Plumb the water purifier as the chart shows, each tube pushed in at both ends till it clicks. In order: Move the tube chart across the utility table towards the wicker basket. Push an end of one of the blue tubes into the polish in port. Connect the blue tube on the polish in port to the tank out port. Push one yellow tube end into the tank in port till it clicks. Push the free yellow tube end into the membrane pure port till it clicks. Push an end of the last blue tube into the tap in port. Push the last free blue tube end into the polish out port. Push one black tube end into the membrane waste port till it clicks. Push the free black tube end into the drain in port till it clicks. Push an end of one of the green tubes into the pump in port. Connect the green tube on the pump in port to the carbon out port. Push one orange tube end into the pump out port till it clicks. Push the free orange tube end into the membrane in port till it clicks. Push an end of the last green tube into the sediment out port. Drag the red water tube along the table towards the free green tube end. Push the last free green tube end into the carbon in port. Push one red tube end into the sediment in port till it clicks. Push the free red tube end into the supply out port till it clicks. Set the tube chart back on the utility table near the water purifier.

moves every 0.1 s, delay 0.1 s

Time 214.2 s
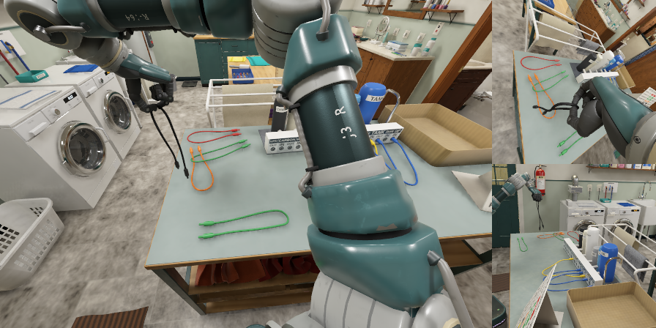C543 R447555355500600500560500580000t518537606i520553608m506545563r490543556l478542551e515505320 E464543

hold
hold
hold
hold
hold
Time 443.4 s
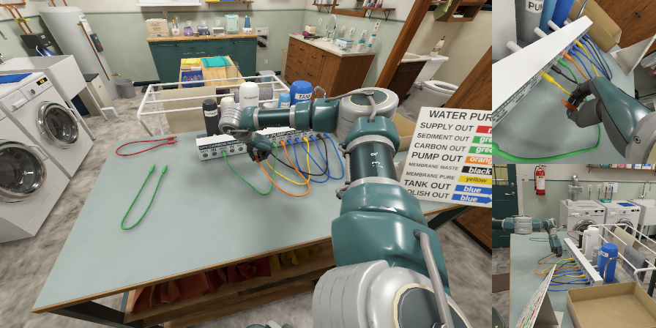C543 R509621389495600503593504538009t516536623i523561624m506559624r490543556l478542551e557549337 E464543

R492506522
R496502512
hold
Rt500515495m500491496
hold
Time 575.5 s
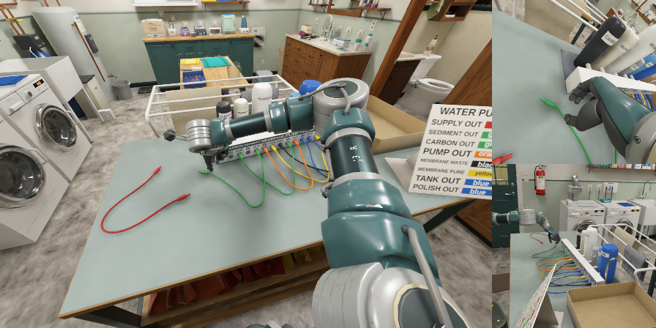C543 R470617374494600501517500598030t515524625i523569626m506569625r490540566l478539560e549545338 E464543

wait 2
R490506501t500506500i500494500m500496501
R480513503
R475517504m500495500
R478517503t500503499i500497499m500498499r500500499l501500499e475505503
R487517501t501509497i500495498m500495498r500500498l501500498
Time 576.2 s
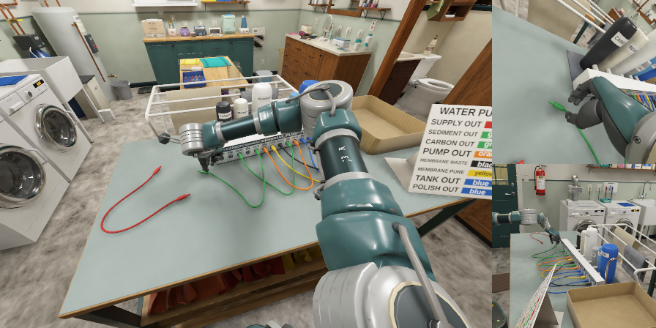C543 R461623375494600500517501598018t515530624i523563625m506564625r490540566l479539560e539547340 E464543

R495516500501500500500t500501500i501500500m500499500r499500500l501500500
R499514499t500498501i500502501r500500501l500500501
R500512499r500500501l500500501
hold
R500503498t500502500i500497500m500499501
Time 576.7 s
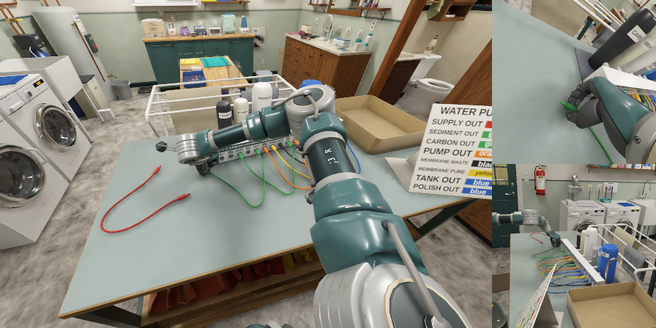C543 R459628376494600501517500598016t515532624i523563626m506562625r490540566l479539560e536550341 E464543

Rt500504500i500494500m500496501
Rt500505500
Rt500505500i500494500m500496501
Rt500500499i500499499m500498500
Rt501508497i499495498m500497498r500500499l500500499
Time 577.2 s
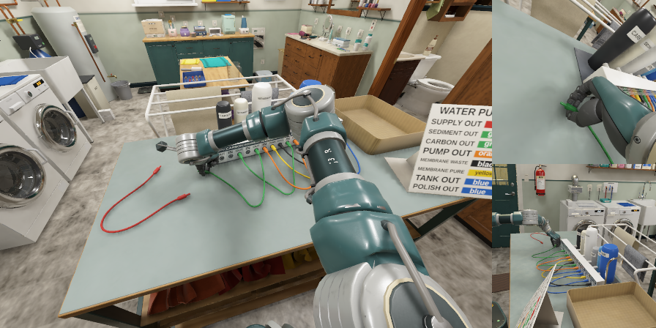C543 R459628376494600502517499598011t515533625i524558626m506559626r490540566l479539560e536550341 E464543

Rt501516495i498492497m500494497r500500497l500500497
Rt502522492i498490496m500492496l501500497
Ri498489496r500500497
Rr500500497l501501497
hold
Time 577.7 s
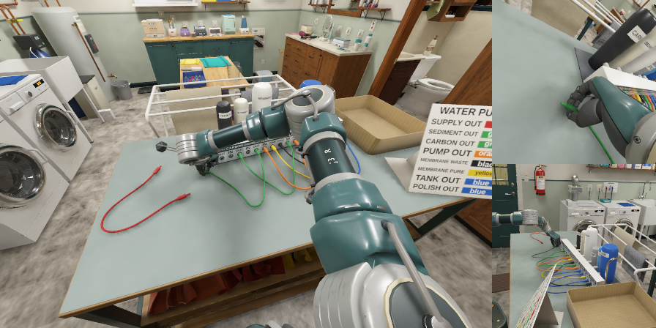C543 R459628376494600501517500598008t515535624i523558625m507558624r490540563l479539557e536550341 E464543

Rt503520493r500500497l500500498
Rr500500497l500500498
R501501497
R506490491r500501497l500501498
R512478485500501500500
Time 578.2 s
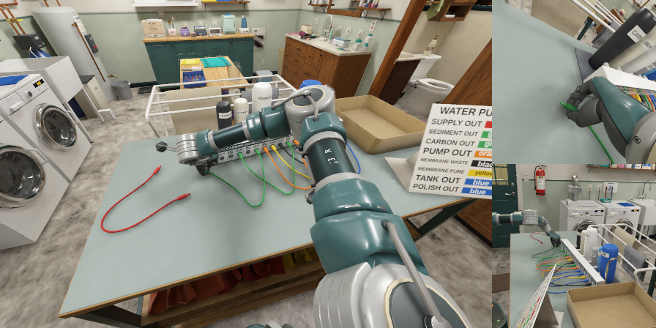C543 R461626374494600501517500598008t515535624i523558626m507559624r490541558l479540552e538549340 E464543

R521470480500506500500
R528474478499513500500r499501499l500501499
R528481481499521500500
R526487485499527500500
R524491488499530500500r500502499
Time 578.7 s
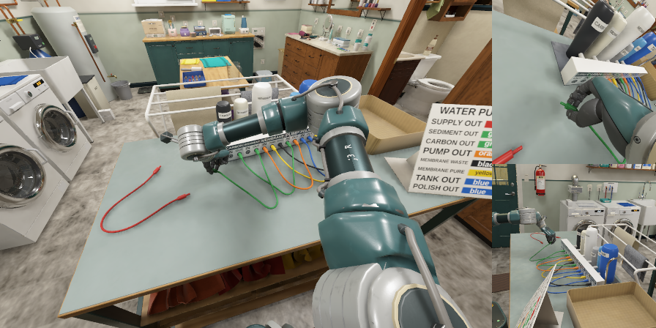C543 R474616366494600503548501588008t515535624i523558626m507559624r490542556l478542551e545544339 E464543

R525494491499531501500
R526496493499531501500
R526497495499530500500e503501500
R527498497500530500500e507499499
R528500498500529501500
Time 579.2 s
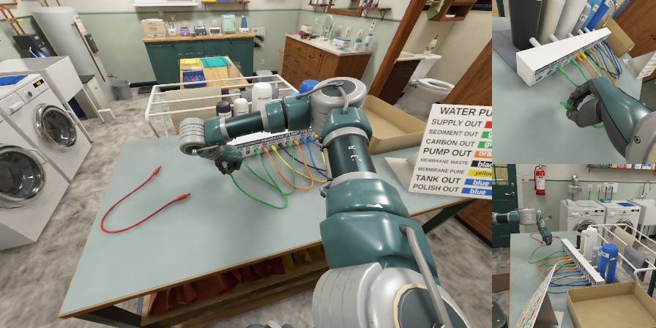C543 R488614364494600506587503550008t515535624i523558626m507559624r490543556l478542551e548545339 E464543

R526501499500523501500
R522500500499516500500
R513500499
hold
R500500498500500499500
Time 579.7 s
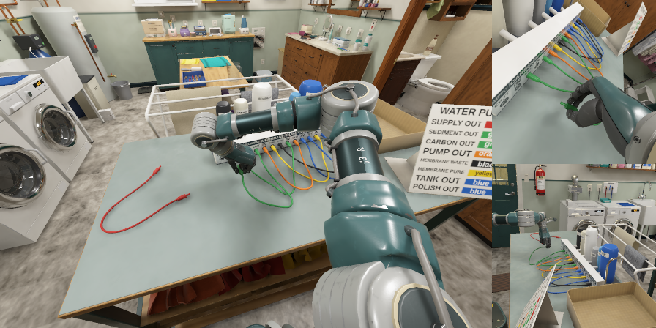C543 R496615364494600506595504532008t515535624i523558626m507559624r490543556l478542551e553546338 E464543

hold
hold
hold
hold
R495505511
R490511524
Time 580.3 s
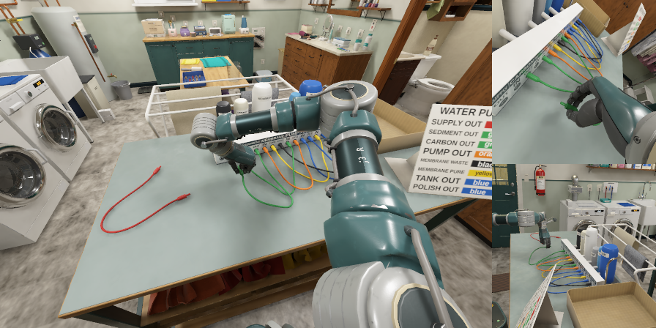C543 R495615366495600506595503532008t515535624i523558626m507559624r490543556l478542551e551546338 E464543

R487515532499500500500
R487514532
R489511527
R491506521
R495502512
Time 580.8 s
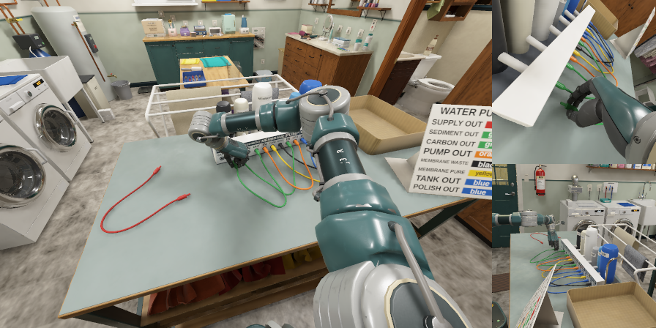C543 R489622381495600504595503532008t515535624i523558626m507559624r490543556l478542551e541550340 E464543

hold
hold
hold
hold
hold
R499500503
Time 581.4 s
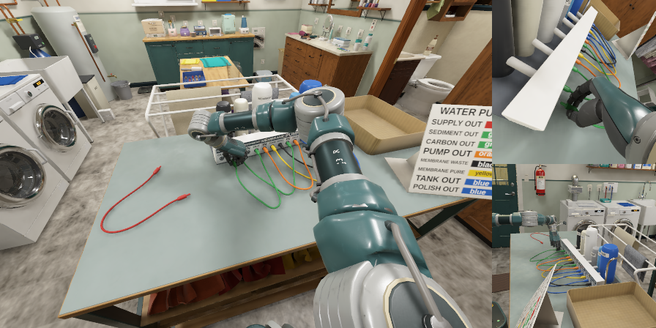C543 R489622382495600505595503532008t515535624i523558626m507559624r490543556l478542551e541550340 E464543

R497500508
R496500509499500500500
R496500507
R497500505
R498499504
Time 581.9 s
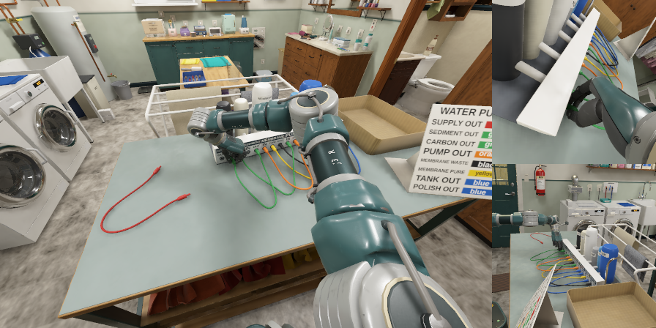C543 R487623386495600504595504532008t515535624i523558626m507559624r490543556l478542551e538551340 E464543

hold
hold
hold
Rt505528488i497485494m499488495
R499499500t506533485i497483493m498485493
R499499501501502500500t506533484i497482492
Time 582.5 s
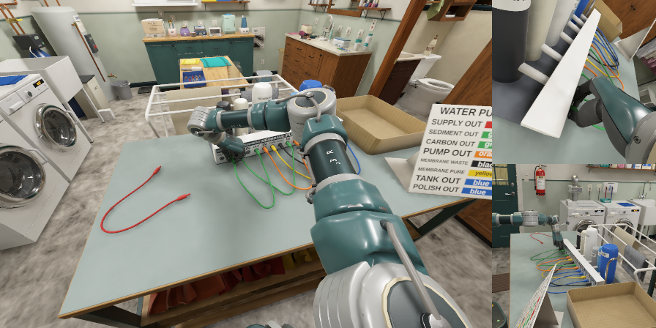C543 R487623387495600504595504532008t515535624i523558626m507559625r490543556l478542551e537551341 E464543

R498499502501504500500t506533484
R498499504500505500500
R497499505500505500500
hold
R498500503
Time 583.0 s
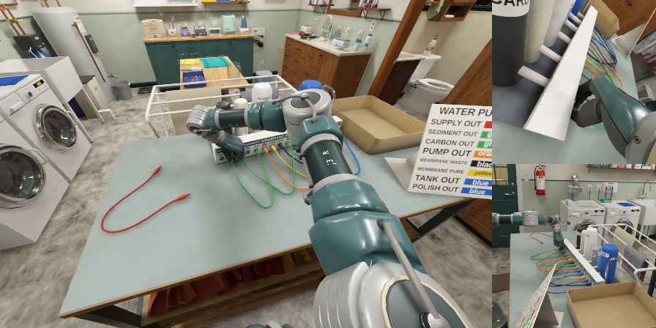C543 R486623389495600504597504525007t513535624i524557625m504558625r490543556l478542551e534552341 E464543

R499500503501501500500
Rt509534484
hold
Rt507526489i497487495m501489495
R500499499t502509497i499496498m501496498
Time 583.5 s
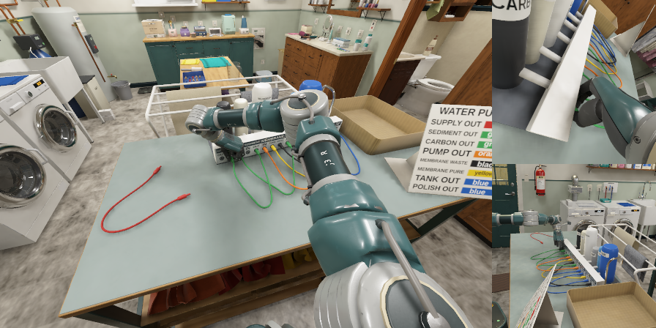C543 R486623389495600505597503525008t513535624i524557625m504558625r490543556l478542551e533552341 E464543

R500499498t500499500i500501500m500501500
Rt500499500m499501500
R500499497t500499500i500502500m499502500
Rt500498500i500502500m499502500
R501500496501502500500t501495500i500506500m500505500r500499501l500499501
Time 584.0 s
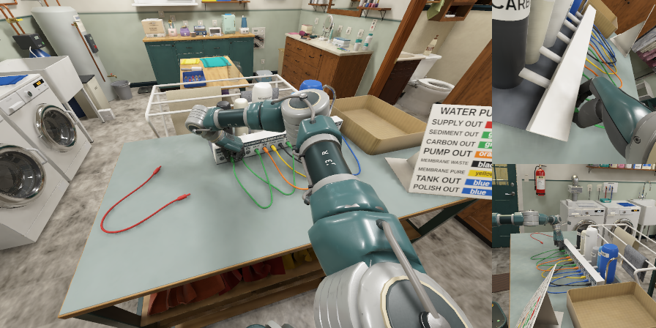C543 R486623388495600505597503524014t513532624i524560625m503562625r490543556l478542551e534552341 E464543

R502500491504506499500m501505500r500500503l500499504
R503501485506510499500t502498500m502503500r500499504l500499503
R503501483506512499500m502500500r500497505l501499506
R503501484506512499500r500498506l501499504
R502501490504508499500m501499500r500500504l501499504
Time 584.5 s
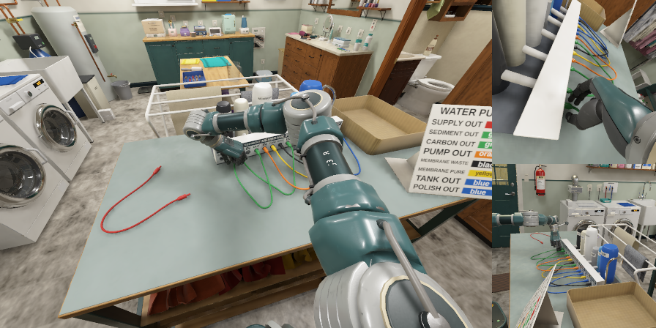C543 R488623382499599516600500507021t514529624i524565625m506565625r490540563l479539558e535552341 E464543

Rr500500503
Rr500500502
Rt501503500i500497500m500498500l500500501
Rt501505500i500495500m500495500r500500501
Ri500495500
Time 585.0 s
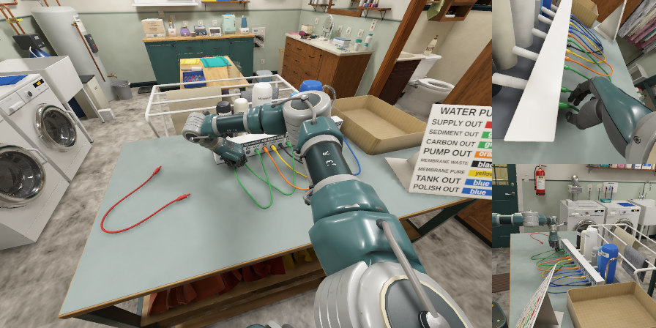C543 R488624382499599516600500506016t515531624i524562625m506563625r490540566l479539560e535552341 E464543

Rt500504500i500495500m500495500
Rt500504500i500495500m500495500
Rt500504500i500494500m500495500
Rt500504500i500494500m500495500
Rt500504500i500497500m500495500
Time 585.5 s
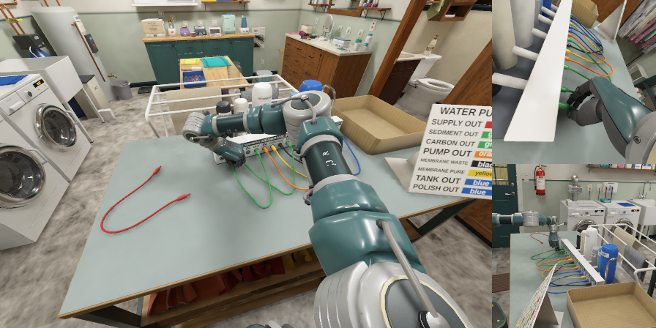C543 R488624382499599516600500506004t515536625i524555626m506556626r490540566l479539560e535552341 E464543

Rt500505500i499500499m500494499
Rt500506500m500493499
Rt499503499m500492498
Rt500510497i499494499m500494497l500500499
Rt501520492i498489497m499490494r500500497l500500497
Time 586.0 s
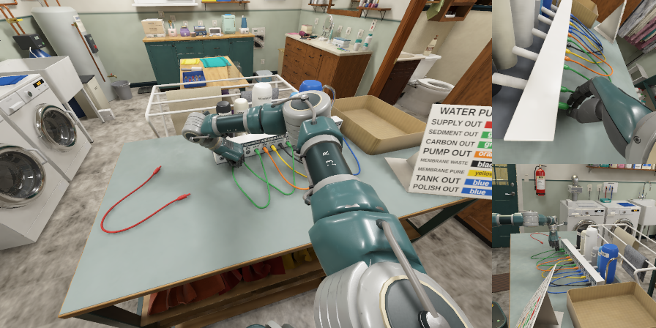C543 R488623382499599516600500506003t516536626i523555625m507554627r490540566l479539560e535552341 E464543

Rt502528488i497486495m498487492l501500497
Rt503531486i497485494m498485491r500500497
Rt503534484i497484493m499483490r500500497l501501497
hold
R500499500t505537481i495483492m500481489r500500497
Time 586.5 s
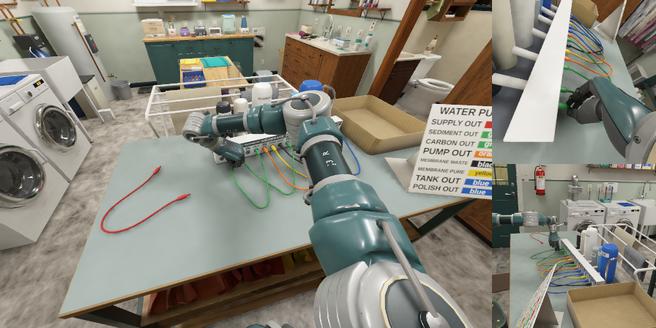C543 R488623382499599516600500506000t514538625i525553626m504554627r490540561l479540555e535552341 E464543

Rt505538481r500500497l500500498
R500499500l500500498
R500500500i491486493r500501497l500500498
Rt505538480i491485493m499480488l500501498
Ri493482492
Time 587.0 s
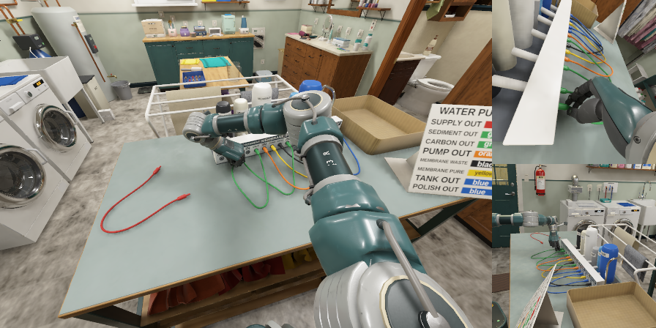C543 R488623383499599516600500506000t514539625i521555626m505553626r490541557l479540552e535552341 E464543

Ri498479491r499501499
Rl500501499
Rr499501499
Rr500502499
R499499501
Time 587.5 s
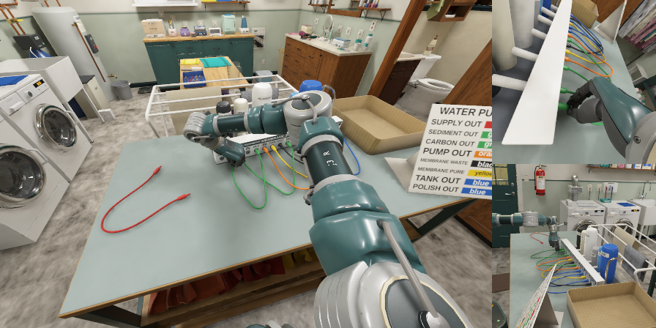C543 R489623383499599516600500506000t516538625i523553626m507553627r490543556l478542551e535552341 E464543

R498499502500502500500r500501500
R497498504501504500500
R496498506501506501500
R496498506502505501500
Rt504538480
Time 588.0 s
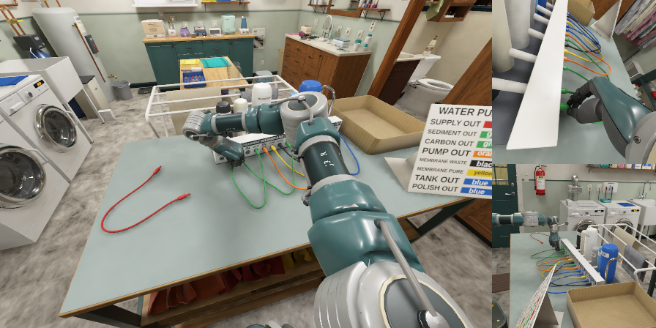C543 R488623384500599516600500499000t515538625i523554626m506553627r490543556l478542551e533553342 E464543

hold
hold
R498498505
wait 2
R497498507501502501500
R497498508501503501500
R496497508502503501500
